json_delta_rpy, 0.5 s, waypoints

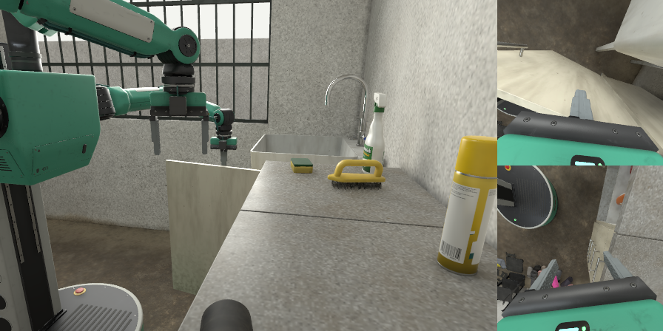R 574 -158 1021, -1 0 -100, 95 31 -1, 90. L 504 465 819, -1 0 -100, 99 12 -1, 0. Camera 831 -759 1155, -17 95 -26, 98 18 1

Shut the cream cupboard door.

{"right": {"position": {"x": -0.4, "y": 0.4, "z": 0.3}, "rotation": {"roll": 0.1, "pitch": 0.0, "yaw": 0.0}}, "left": {"position": {"x": -0.8, "y": 0.3, "z": -28.1}, "rotation": {"roll": 0.0, "pitch": -0.1, "yaw": 0.0}}}
